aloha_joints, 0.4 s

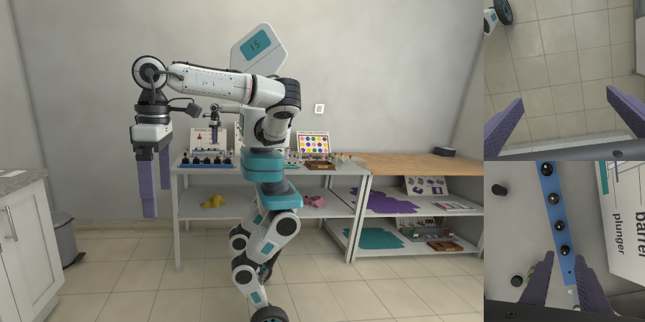R joints 59 106 -61 89 -82 89 5, 281 -639 122, 0 0 -100, -35 -94 0, 32. L joints -12 115 11 72 114 -95 -12, 386 600 244, 0 0 -100, 0 100 0, 128. Torso joints 315. Base. Camera 254 1079 469, -11 -96 -28, -99 10 4
[-0.214, 2.012, 0.188, 1.253, 1.995, -1.660, -0.209, 1.00, 1.029, 1.847, -1.065, 1.552, -1.426, 1.557, 0.096, 0.25, 0.315, 0.000, 0.000, 0.000]

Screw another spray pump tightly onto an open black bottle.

[-0.213, 2.012, 0.187, 1.253, 1.995, -1.660, -0.209, 1.00, 0.992, 1.845, -1.160, 1.563, -1.418, 1.426, 0.094, 0.25, 0.315, 0.000, 0.000, 0.000]
